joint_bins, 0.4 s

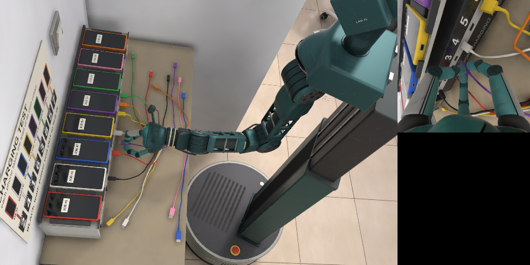R joints -39 -6 116 131 27 45, 490 231 66, 74 24 -63, -59 -21 -77, 6, tips 0 -4 146, 14 8 152, -13 8 152. Torso joints 663. Base. Camera 205 733 1228, 7 -49 -87, -89 -41 17

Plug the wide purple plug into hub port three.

141 132 129 190 122 72 0 128 128 128 128 128 128 128 128 128 128 128 128 128
